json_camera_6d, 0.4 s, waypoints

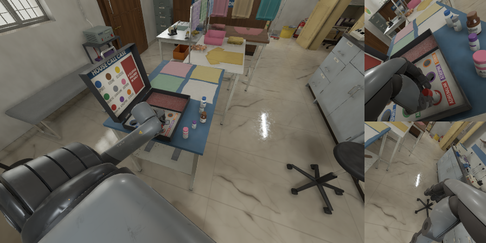R 402 149 225, 0 67 74, 58 -60 54, 96, tips 17 -13 122, 29 106 123, 6 107 125, -18 107 121. L -114 22 722, 1 66 75, -14 74 -65, 13, tips 17 -31 124, 25 -61 124, 6 -60 125, -14 -43 56. Base. Head 35 49. Camera 637, 0 -66 -75
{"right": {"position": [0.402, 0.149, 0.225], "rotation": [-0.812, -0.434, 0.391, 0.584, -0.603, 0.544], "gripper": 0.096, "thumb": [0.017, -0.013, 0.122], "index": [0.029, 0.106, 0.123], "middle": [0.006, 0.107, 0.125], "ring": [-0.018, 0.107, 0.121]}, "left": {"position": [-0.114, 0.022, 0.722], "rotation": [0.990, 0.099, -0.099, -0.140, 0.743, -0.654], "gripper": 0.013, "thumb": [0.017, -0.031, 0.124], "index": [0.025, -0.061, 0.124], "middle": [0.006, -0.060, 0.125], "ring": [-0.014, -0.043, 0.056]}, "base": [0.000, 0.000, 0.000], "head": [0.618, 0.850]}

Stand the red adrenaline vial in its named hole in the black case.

{"right": {"position": [0.402, 0.149, 0.225], "rotation": [-0.815, -0.435, 0.382, 0.579, -0.612, 0.538], "gripper": 0.096, "thumb": [0.017, -0.013, 0.122], "index": [0.029, 0.106, 0.124], "middle": [0.006, 0.107, 0.125], "ring": [-0.018, 0.107, 0.121]}, "left": {"position": [-0.114, 0.023, 0.724], "rotation": [0.990, 0.099, -0.100, -0.140, 0.744, -0.654], "gripper": 0.000, "thumb": [0.017, -0.042, 0.121], "index": [0.025, -0.057, 0.123], "middle": [0.006, -0.054, 0.123], "ring": [-0.013, -0.043, 0.056]}, "base": [0.000, 0.000, 0.000], "head": [0.618, 0.850]}
